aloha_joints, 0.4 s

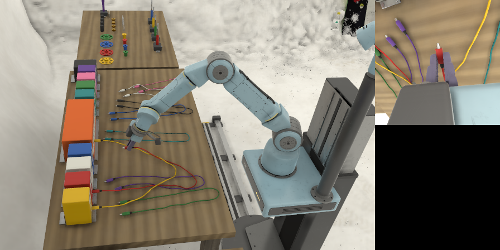R joints 17 44 9 93 -9 22 -14, 689 -104 95, 42 0 -91, 0 -100 0, 11. Torso joints 539. Base. Camera 719 1063 1138, -18 -77 -62, -98 17 7
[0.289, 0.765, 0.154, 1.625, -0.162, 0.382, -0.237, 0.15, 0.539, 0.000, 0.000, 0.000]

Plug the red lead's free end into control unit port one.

[0.299, 0.945, 0.162, 1.201, -0.230, 0.668, -0.359, 0.00, 0.539, 0.000, 0.000, 0.000]
